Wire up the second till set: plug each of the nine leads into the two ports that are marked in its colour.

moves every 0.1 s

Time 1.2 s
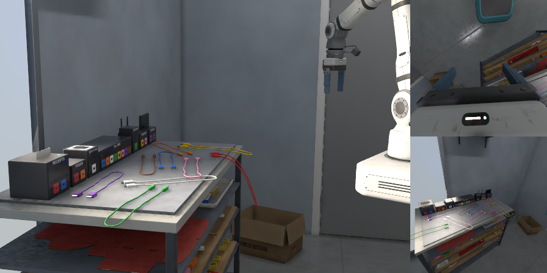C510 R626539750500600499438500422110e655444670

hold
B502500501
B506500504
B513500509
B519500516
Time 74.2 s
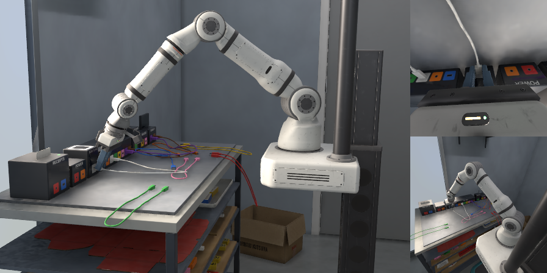C510 R412597669461592509478501402016e502480673

R489500503500500499500
R489500503499500499500
R489501503499500500500
R489501502500500500500
hold
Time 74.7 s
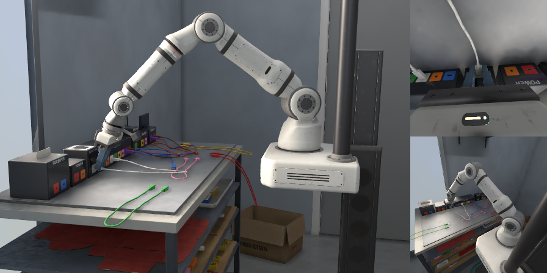C510 R412597669466594508478500402016e501481674

hold
hold
R489501502500500504500
R489501502501500505500
R489501502501500505500
R489501502501500506500
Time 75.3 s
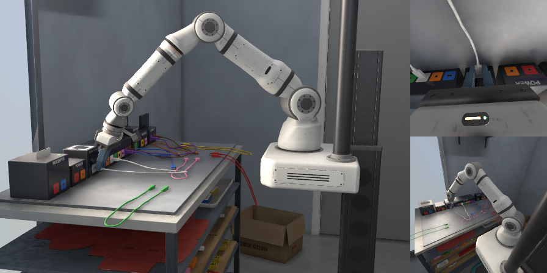C510 R412597669465593509478501402016e501481674

R489501502501500506500
R489501502501500506500
hold
hold
hold
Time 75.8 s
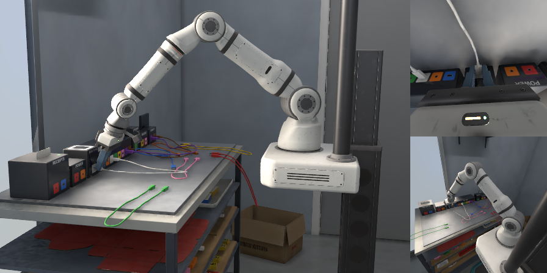C510 R412597669462592509478501402016e502480673

R490500502500500502500
R492500502500500501500
R494500501499500500500
R496500501499499499500
R498500500499500497500
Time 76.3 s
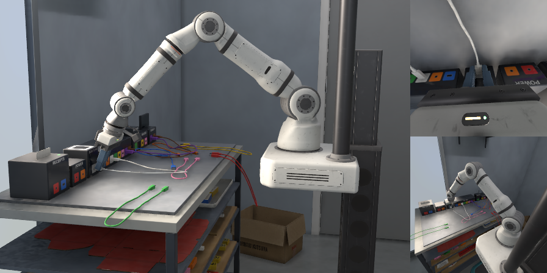C510 R412597669464593508479500402016e502480674

R500500500500500497500
R502500499500500497500
R503500499
R503500499500500498500
R504500499
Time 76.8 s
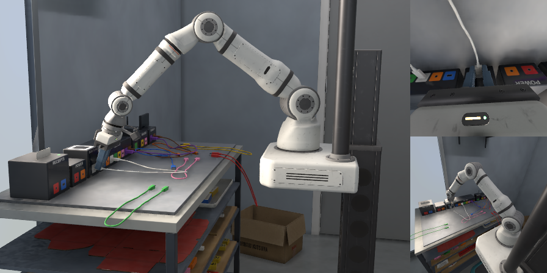C510 R412597669467594508478501402016e502480674

hold
hold
R502500499
R501500500499500498510
R501500500499500498507
R501501500500500499500
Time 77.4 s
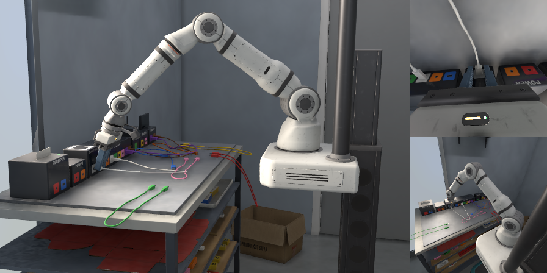C510 R413597669468595507478500402023e501481674

hold
hold
hold
R501493500
R502484499
R505468499
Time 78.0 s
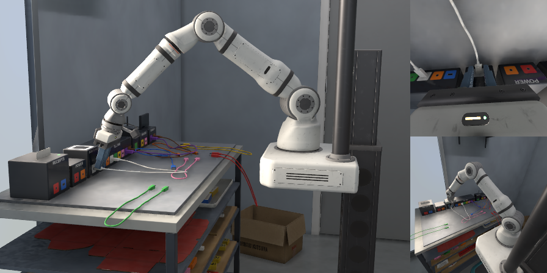C510 R413595669469595508478501402023e502479674

R508457499500498500506
R517457504500490500500
R526466510500481500500
R534482517500472500500
R536495519500467500500
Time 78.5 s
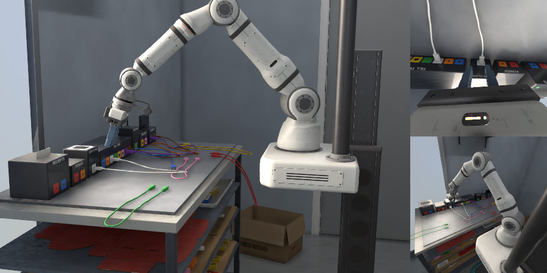C510 R423577672467594500501500400029e515465679

R537504520500465500500
R536505520500465500500
R537505520500465500500
R539505521501464500500
R540506521501462501500
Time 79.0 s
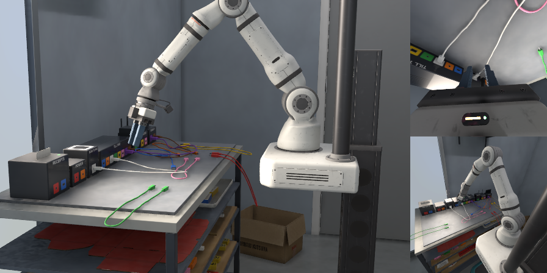C510 R441580682473594481558500418029e524459688

R540506521500462500500
R540505521500462500500
R540505522500462500500
R540506522500462500500
R540507521500462500500
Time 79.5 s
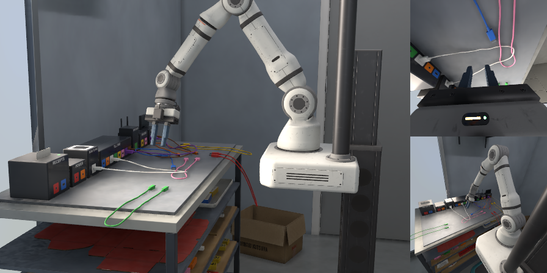C510 R462582693489594467595500470029e528457697

R534514518501468500500
R526522513501476500500
R514524508500486499500
R506519504
R501511501
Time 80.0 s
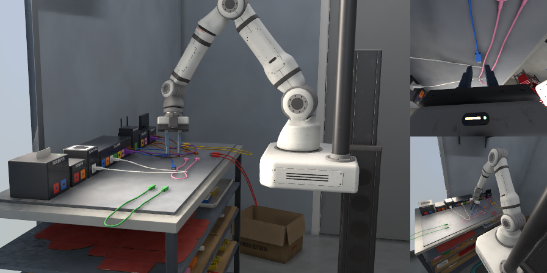C510 R473591698502594465600500506029e524461702

R500505500
hold
hold
hold
R500503504500499500497
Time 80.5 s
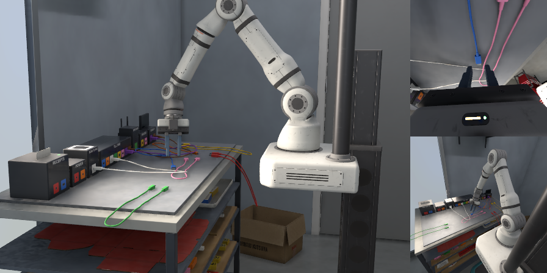C510 R473593699502594466600500506029e523461703

R499508508500498500500
R498516510
R498521508
R499521504501499500500
R500515501
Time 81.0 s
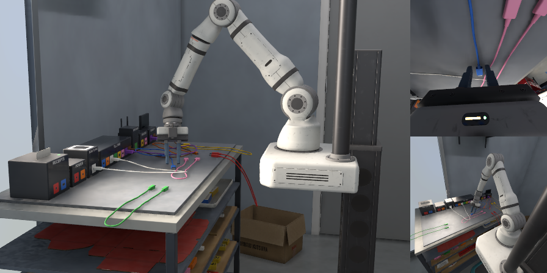C510 R472601702503594466600500508026e518466706

R500508496
R501503492
R501502491
R501502492
hold
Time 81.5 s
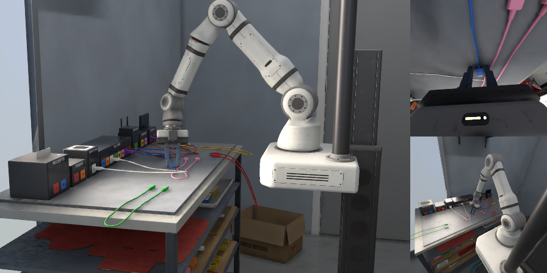C510 R472603699503594466600500509026e516467705

hold
R500502498499500500474
hold
hold
hold
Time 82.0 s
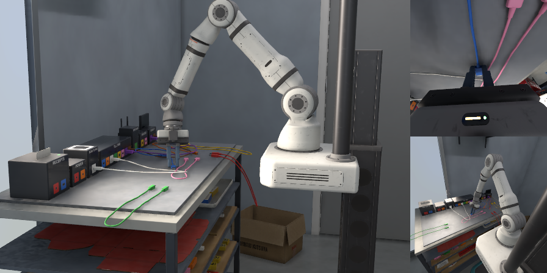C510 R473603699503594466600500509016e516467705

hold
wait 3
R499496499
R498487498500501501500
R498471496
R497460491500502500500
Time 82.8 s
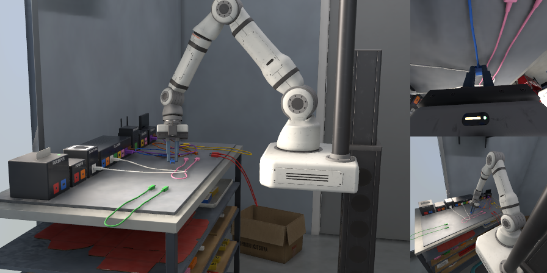C510 R472595698502594466600501508016e519464703

R490464475500506500500
R482476458500511500500
R477489447499514500500
R476496444499515500500
R476500444499515500500
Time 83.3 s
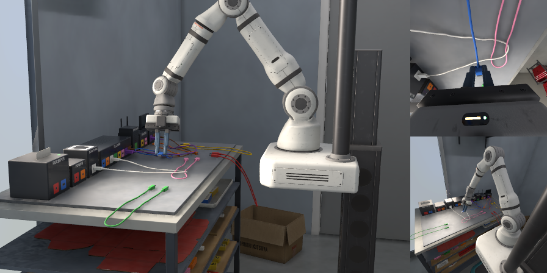C510 R462587676496594466599500487016e524459691

R476500443499515500500
R476500443499515500500
R476499443500514501500
R476499443500514501500
R476500443499515500500
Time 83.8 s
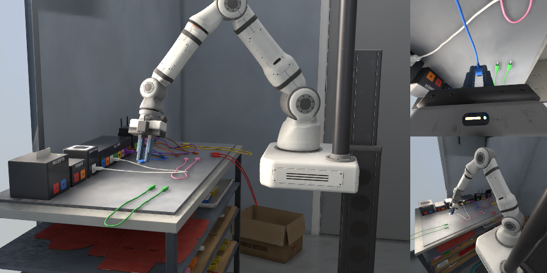C510 R450587647487594469593500463016e520462676

R476500444499515500500
R476499445499515500500
R478499448500514501500
R481499453500512500500
R486499465499509500500
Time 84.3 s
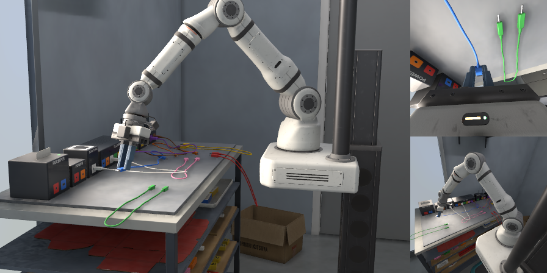C510 R439587622481594473582500442016e516468662

R491500478499506500500
R496500491
R498499497
hold
hold
hold
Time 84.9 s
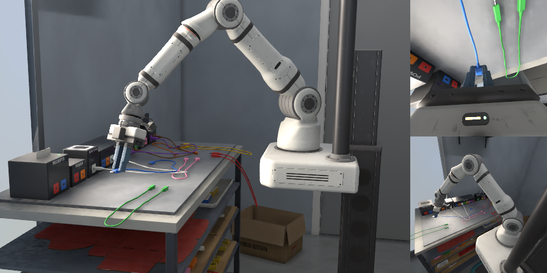C510 R437587618479594473580500439016e515470659

R499500500500504500500
R496500499500508500500
R491500498500516501500
R487499497500522501500
R483499496500529500500
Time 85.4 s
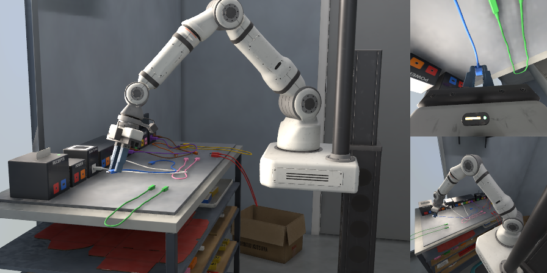C510 R434587617474594478566501425016e515471657

R482499495499532500500
R481500495499534500500
R481499495499535501500
R480499495500535501500
R479502496500534500500
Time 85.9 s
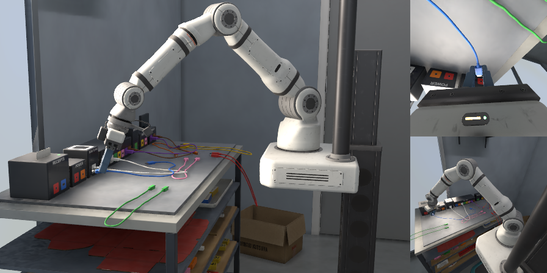C510 R425587615465594495515500401016e512476651

R473511498500531500500
R468520501500526501500
R470524503500516501500
R477521503
R487514503499502500500
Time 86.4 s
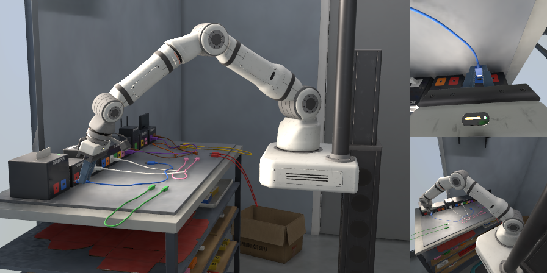C510 R411595615466594508479501402016e502492646

R493508501
R497504500
R499501500
R500500501
hold
R500500500
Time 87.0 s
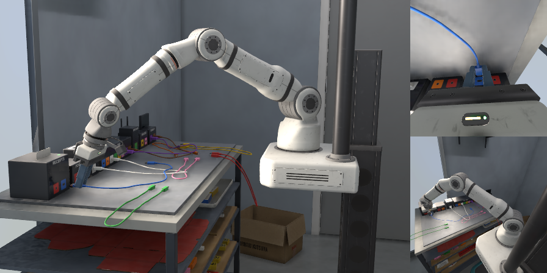C510 R409598616466594508478500402016e501494646

hold
hold
R496500502
R492500503
R489500504
R488500504
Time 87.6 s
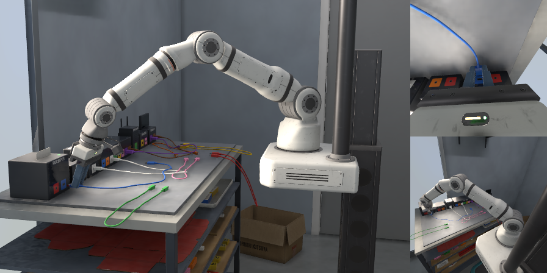C510 R406598617466594508478500402016e499496646

R488499504
R489500503
R489500502500500501500
R489500502501500502500
R489500503501500503500
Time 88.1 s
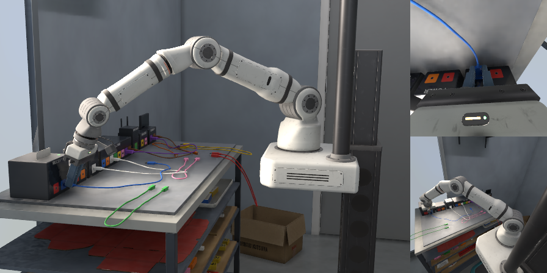C510 R401598618465593509478501402016e497500647

R489500503
R490500502
hold
R490500502500499503500
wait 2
R494500502
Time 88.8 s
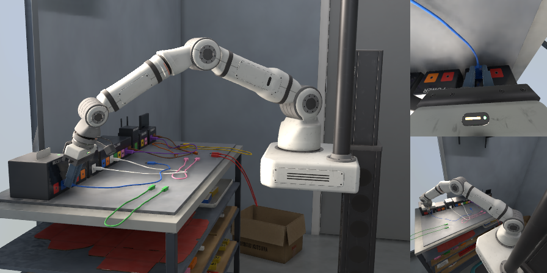C510 R401598618466594509478501403016e496502647

R497500501500499502500
R499500501500499501500
R501500500500500500500
R502500500500500500500
R503500500
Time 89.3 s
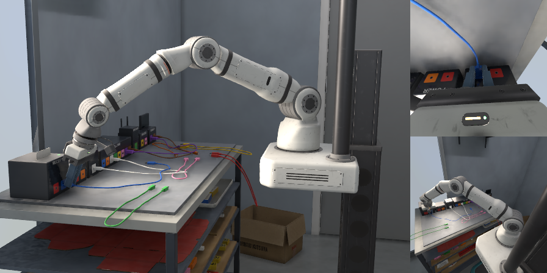C510 R401598618465593508478500402016e497500647

hold
R503500500500500499500
hold
hold
R502500500
R500500500500500499510
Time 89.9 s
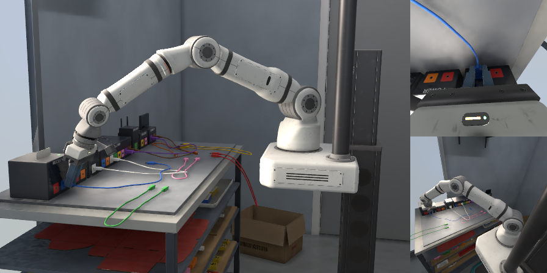C510 R401598618465593508478500402016e497500647

R500500500500500499507
hold
hold
hold
hold
R501493500
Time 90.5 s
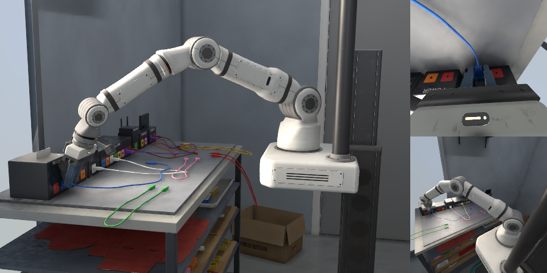C510 R401598618466594508479500402023e497501647

R502486500
R504471499
R507461500
R511454507
R516458518500500499506
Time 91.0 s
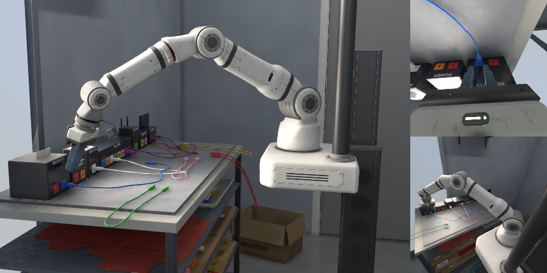C510 R403584618466594508479500402023e501491649

R521472534500499498500
R524489546500499498500
R526499553500499497500
R526500553500499497500
R526500553500499497500
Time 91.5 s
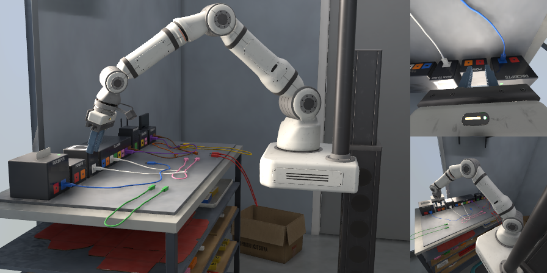C510 R415576640469595507480500402029e510474661

R526500553500498498500
R526500553500498498500
R526499552500499497500
R526500552500499497500
R526500553500499497500
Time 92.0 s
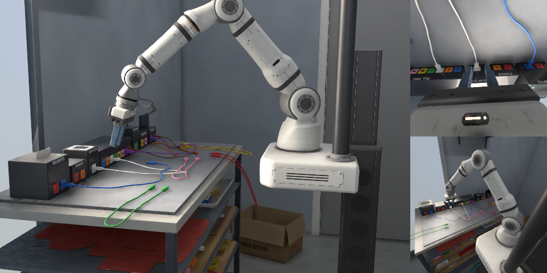C510 R428576666472596505483500401029e518464675

R527500553500499497500
R526499553500499497500
R526500552500499497500
R526500553500499498500
R526501553500499498500
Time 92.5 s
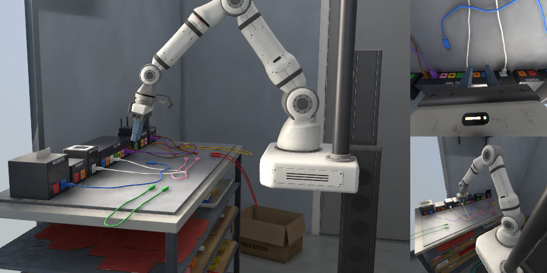C510 R441576693476597504485500401029e525458687

R526504551500498498500
R522517544500499497500
R517529535
R510535521
R504531509
